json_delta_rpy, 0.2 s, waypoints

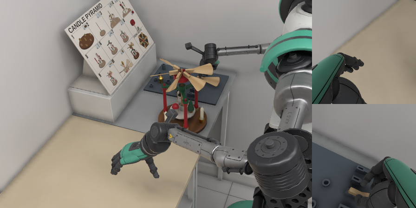R 416 -414 69, 28 -1 -96, -5 -100 0, 8, tips 15 30 124, 15 64 125, 6 43 74, -10 40 66, -21 39 60. L 406 358 227, -1 0 -100, -100 0 1, 96, tips 15 12 123, 21 -106 124, 4 -106 125, -13 -107 122, -28 -104 102. Base. Camera 45 1028 1075, 31 -72 -62, -93 -35 -6

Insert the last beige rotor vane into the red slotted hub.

{"right": {"position": {"x": -1.1, "y": 0.5, "z": -9.2}, "rotation": {"roll": -0.2, "pitch": -0.7, "yaw": 0.0}, "thumb": {"thumb_x": 0.1, "thumb_y": 0.7, "thumb_z": 0.0}, "index": {"index_x": -0.1, "index_y": -1.1, "index_z": -0.1}, "middle": {"middle_x": 0.3, "middle_y": -0.4, "middle_z": -0.1}, "ring": {"ring_x": 0.0, "ring_y": 0.1, "ring_z": 0.1}, "little": {"little_x": 0.3, "little_y": -0.1, "little_z": -0.1}}, "left": {"position": {"x": 0.0, "y": -0.1, "z": 0.0}}}
